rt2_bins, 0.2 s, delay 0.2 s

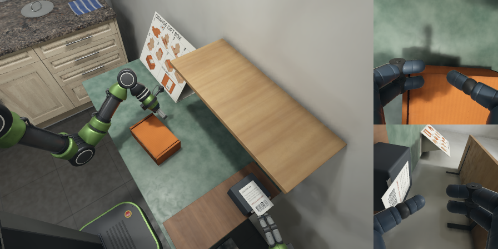R 611 -338 159, 29 96 -3, -22 10 97, 25, tips 0 -22 130, 12 21 130, -12 21 130. L 554 245 114, 31 -3 -95, 12 -99 7, 26, tips 0 22 130, 12 -21 131, -12 -21 131. Base. Camera 329 -291 925, 31 43 -85, 83 -56 1

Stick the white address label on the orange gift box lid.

0 128 128 128 128 128 128 203 128 128 128 128 128 128 128 128 128 128 128 128 128 128 128 203 128 128 128 128 128 128 128 128 128 128 128 128
